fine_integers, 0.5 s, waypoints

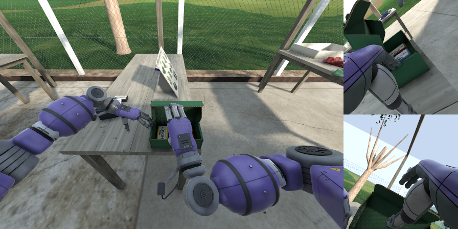R 452 8 1004, 89 23 -40, 39 8 92, 75, tips 15 1 124, 21 91 125, 4 92 125, -12 92 122. L 542 161 859, 0 -20 -98, 2 98 -20, 96, tips 15 12 123, 21 -105 125, 4 -106 125, -12 -106 122. Base. Head 0 43. Camera 177 0 1291, 73 0 -68, 0 -100 0
45180,764,100441,13520,17204,11421,7539,1507,141,12434,2118,9147,12508,372,9213,12529,-1218,9169,12211,54248,16139,85919,290,31211,-3184,9600,1531,1186,12281,2061,-10459,12458,405,-10615,12523,-1205,-10619,12188,0,0,0,-5,7520

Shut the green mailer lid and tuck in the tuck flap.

46287,2121,103353,16227,19242,8239,7559,1512,235,12428,2122,9144,12510,370,9197,12528,-1214,9187,12210,54213,16267,85145,247,31344,-2718,8723,1523,1196,12277,2063,-10602,12404,388,-9793,12706,-1201,-10615,12192,0,15,0,-7,7520
